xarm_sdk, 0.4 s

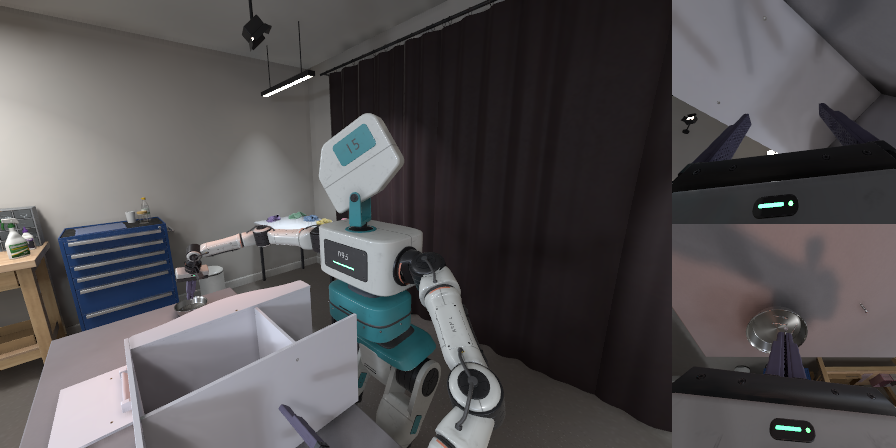R 461 -761 105, 10 -41 -91, 99 -4 12, 2. L 522 192 159, 3 -100 -2, 72 3 -70, 128. Base. Camera 681 633 703, -61 -76 -22, -77 63 -3
right.set_servo_cartesian([461.1, -761.0, 104.9, 172.3, 23.7, 84.7])
right.set_gripper_position(14)
left.set_servo_cartesian([521.7, 192.1, 159.3, -91.4, 45.7, -179.1])
left.set_gripper_position(847)
base.move(0.0, 0.0, 0.0)

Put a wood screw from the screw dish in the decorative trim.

right.set_servo_cartesian([530.7, -667.4, 169.0, 160.2, 9.3, 84.8])
right.set_gripper_position(0)
left.set_servo_cartesian([521.6, 192.1, 159.3, -91.4, 45.7, -179.1])
